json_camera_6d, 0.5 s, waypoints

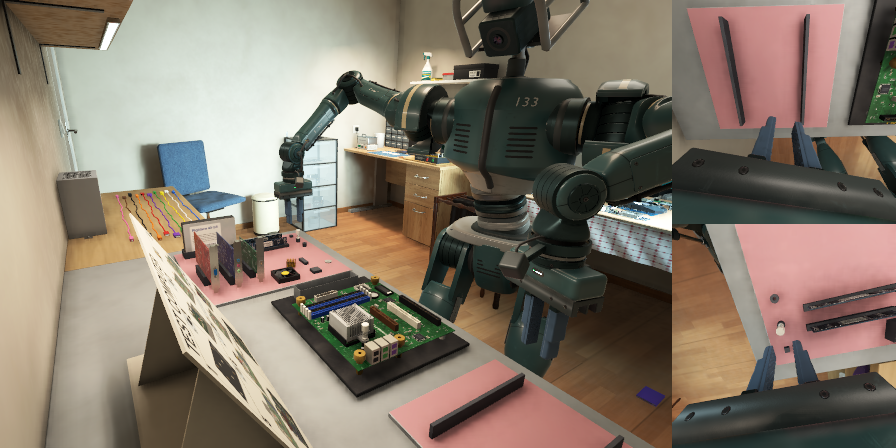R -132 -17 1231, 1 95 30, -85 16 -51, 25. L 277 160 527, 0 95 31, -29 -29 91, 24. Base. Camera 443, 1 -95 -31
{"right": {"position": [-0.132, -0.017, 1.231], "rotation": [0.531, 0.250, -0.809, -0.847, 0.163, -0.506], "gripper": 0.025}, "left": {"position": [0.277, 0.160, 0.527], "rotation": [-0.956, 0.090, -0.278, -0.293, -0.295, 0.910], "gripper": 0.024}, "base": [0.000, 0.000, 0.000]}

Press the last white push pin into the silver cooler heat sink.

{"right": {"position": [-0.127, -0.009, 1.225], "rotation": [0.532, 0.252, -0.809, -0.847, 0.163, -0.506], "gripper": 0.025}, "left": {"position": [0.277, 0.160, 0.527], "rotation": [-0.956, 0.090, -0.278, -0.293, -0.295, 0.910], "gripper": 0.024}, "base": [0.000, 0.000, 0.000]}
